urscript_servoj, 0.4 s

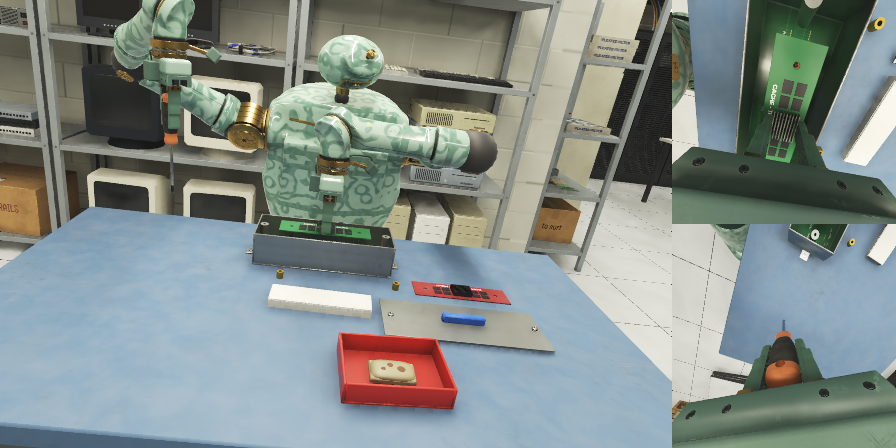R joints 162 61 -113 102 -115 144 -142, 430 -343 275, 1 0 -100, 80 60 1, 31. L joints 116 13 -88 106 138 -112 40, 425 -7 87, -1 0 -100, 100 0 -1, 31. Torso joints 204. Base. Camera 1376 -27 463, -93 4 -36, 0 99 12
servoj([2.8226, 1.0582, -1.9718, 1.7795, -2.0085, 2.5166, -2.4788]) # right
rq_move(182) # right
servoj([2.0166, 0.2201, -1.5295, 1.8474, 2.4142, -1.9509, 0.7042]) # left
rq_move(182) # left
set_torso([0.204])
set_base([0.000, 0.000, 0.0000])

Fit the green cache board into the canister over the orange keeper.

rq_move(255) # right
servoj([2.0115, 0.2256, -1.5298, 1.8497, 2.4086, -1.9491, 0.6999]) # left
rq_move(196) # left
